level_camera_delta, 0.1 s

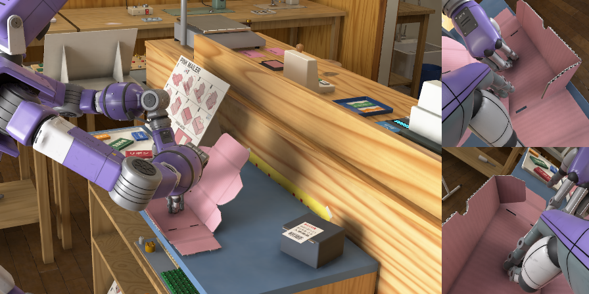R -111 854 1642, -3 100 -1, -34 0 94, 0, tips 13 41 121, 23 46 124, 3 48 124, -12 51 122. L -151 811 1785, -4 98 19, -46 -19 87, 96, tips 15 12 123, 21 -106 124, 5 -107 125, -12 -106 122. Base. Camera 1670, 1 37 93, 100 -3 0

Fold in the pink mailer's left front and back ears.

R499509498499500500501t500500500i500503501m499503502r500500500 L493465505497500503500t500500500i500500500m499500500r499497499 B500500500
